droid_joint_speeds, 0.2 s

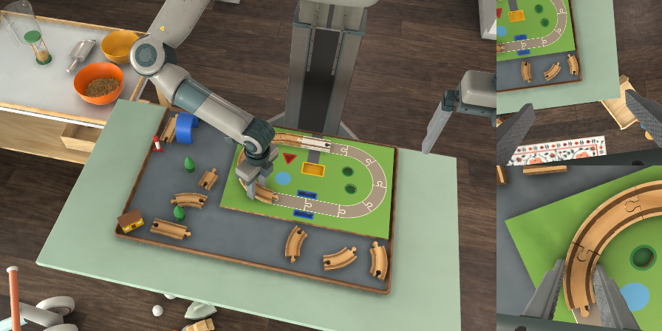R joints 50 30 -86 99 -127 79 10, 503 -121 35, 0 0 -100, -88 47 0, 40. L joints 113 41 -98 87 107 -98 46, 648 281 550, 0 0 -100, 0 100 0, 128. Torso joints 846. Base. Camera 1173 9 1203, -53 -12 -84, -22 98 -1

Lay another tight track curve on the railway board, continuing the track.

[0.00, 0.00, 0.00, 0.00, 0.00, 0.00, 0.00, 0.59, 0.00, 0.00, 0.00, 0.00, 0.00, 0.00, 0.00, 0.00, 0.000, 0.000, 0.000, 0.00]
